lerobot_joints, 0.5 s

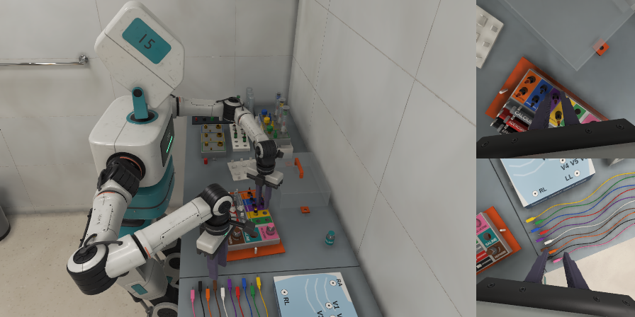R joints 129 83 -115 122 -79 99 -116, 341 -379 168, 0 0 -100, -43 -90 0, 39. L joints 85 14 -90 82 -95 88 -53, 485 26 48, 0 0 -100, 85 -52 0, 24. Torso joints 344. Base. Camera 398 -1009 994, -1 82 -58, 100 3 2
{"right_j1.pos": 128.9, "right_j2.pos": 83.4, "right_j3.pos": -115.3, "right_j4.pos": 121.9, "right_j5.pos": -79.2, "right_j6.pos": 99.2, "right_j7.pos": -116.3, "right_grip.pos": 30, "left_j1.pos": 84.6, "left_j2.pos": 13.9, "left_j3.pos": -90.0, "left_j4.pos": 81.9, "left_j5.pos": -95.1, "left_j6.pos": 88.1, "left_j7.pos": -53.2, "left_grip.pos": 19, "t1.pos": 344.0, "forward.pos": 0.0, "left.pos": 0.0, "turn_left.pos": 0.0}

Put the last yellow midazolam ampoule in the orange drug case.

{"right_j1.pos": 128.9, "right_j2.pos": 83.5, "right_j3.pos": -115.2, "right_j4.pos": 121.9, "right_j5.pos": -79.2, "right_j6.pos": 99.3, "right_j7.pos": -116.3, "right_grip.pos": 30, "left_j1.pos": 86.5, "left_j2.pos": 14.2, "left_j3.pos": -88.8, "left_j4.pos": 82.7, "left_j5.pos": -93.5, "left_j6.pos": 90.0, "left_j7.pos": -53.0, "left_grip.pos": 19, "t1.pos": 344.0, "forward.pos": -0.1, "left.pos": 0.0, "turn_left.pos": 0.0}
